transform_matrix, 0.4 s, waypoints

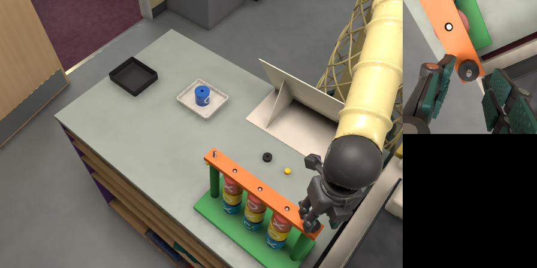R 1031 2 305, 0 0 -100, -62 78 0, 46. Camera 1402 -38 1045, -48 -32 -82, -52 85 -3
matrix: -0.781 -0.625 -0.002 1.031 -0.625 0.781 0.000 0.002 0.001 0.001 -1.000 0.305; gripper: 0.046

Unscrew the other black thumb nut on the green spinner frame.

matrix: -0.780 -0.625 -0.002 1.031 -0.625 0.780 0.000 0.000 0.001 0.001 -1.000 0.267
